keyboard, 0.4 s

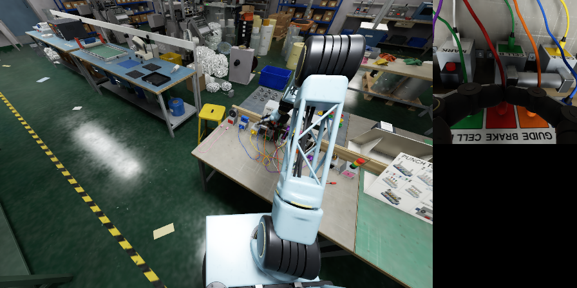R 421 716 780, 6 96 26, -85 -8 52, 0, tips 0 -14 158, 30 109 169, 0 9 160, -30 109 169. Base. Camera 901, 0 76 65, 100 0 0

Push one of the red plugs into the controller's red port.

> d5 r2 w9 thumb 0 1 -1 index 0 -1 1 middle 0 -3 -1 ring 0 -1 1
